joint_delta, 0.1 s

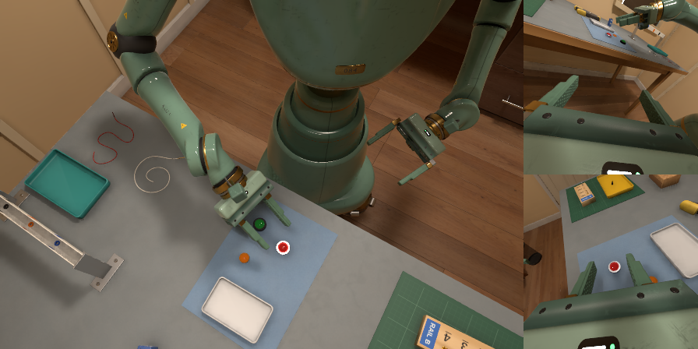R joints 3 42 -29 109 -137 34 -30, 439 -172 69, 59 58 -56, 70 -72 0, 54. L joints -22 26 -21 91 -65 47 -130, 257 111 -6, 48 -86 -20, -84 -51 19, 110. Torso joints 366. Camera 642 -173 795, -42 -2 -91, 4 100 -5

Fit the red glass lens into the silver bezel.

R464540532556501510522506
